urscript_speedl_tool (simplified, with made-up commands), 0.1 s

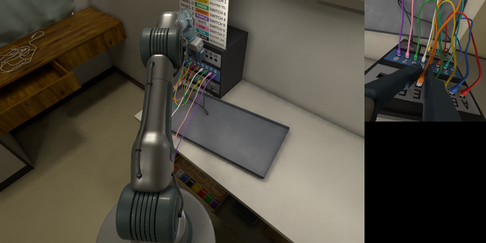R 11 691 968, 23 94 27, -72 -3 69, 10. Base. Camera 1681, -7 77 64, 100 9 0

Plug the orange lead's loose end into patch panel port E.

speedl(in_tool([-0.005, -0.001, 0.003, 0.00, 0.00, 0.00]), a=5)
rq_move(255)
set_base([0.000, 0.000, 0.00])
